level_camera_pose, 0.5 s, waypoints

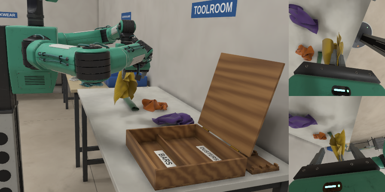R -45 231 1314, -18 64 74, -97 1 -25, 85. L -92 210 1480, -1 100 -1, -93 -2 -37, 3. Base. Camera 1378, 1 24 97, 100 -4 0
R489558579482564574403501475085 L477552620499600499407498463003 B500500500

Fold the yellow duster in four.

R489557579482564574403501475085 L476546624500600500403500475005
